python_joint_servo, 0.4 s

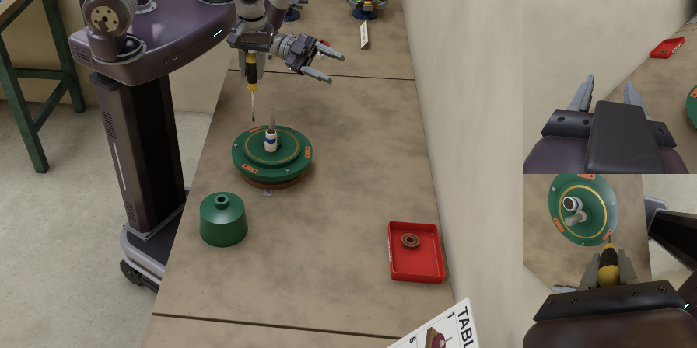R joints -35 3 37 106 2 35 -78, 321 -4 246, -1 2 -100, -93 -36 0, 30. L joints -3 26 73 100 1 -105 -40, 449 173 214, 100 -4 -7, -7 -76 -65, 56. Torso joints 790. Base. Camera 1014 -917 944, -44 60 -67, 81 59 -1
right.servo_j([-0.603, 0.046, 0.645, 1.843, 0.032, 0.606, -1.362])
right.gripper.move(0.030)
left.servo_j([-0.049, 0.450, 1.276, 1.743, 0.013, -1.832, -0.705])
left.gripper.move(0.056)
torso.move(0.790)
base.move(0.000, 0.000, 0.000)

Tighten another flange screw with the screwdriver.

right.servo_j([-0.432, -0.059, 0.674, 1.953, 0.019, 0.590, -2.136])
right.gripper.move(0.021)
left.servo_j([-0.049, 0.439, 1.272, 1.754, 0.014, -1.828, -0.705])
torso.move(0.787)
